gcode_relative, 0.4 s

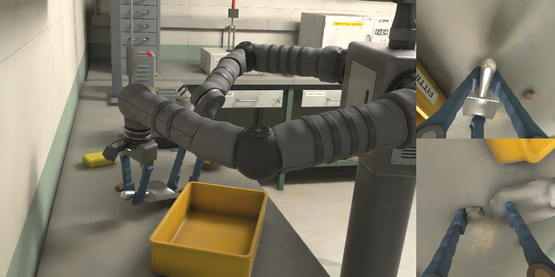R 541 -64 32, 24 29 -93, 60 71 37, 72. L 656 83 59, 8 -11 -99, 75 -65 13, 12. Camera 494 1093 557, -2 -95 -32, -100 0 4

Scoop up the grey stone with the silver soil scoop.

T2 G91 G1 X-2.1 Y-2.7 Z-7.3 A0.0 B0.4 C-0.4 S0.0
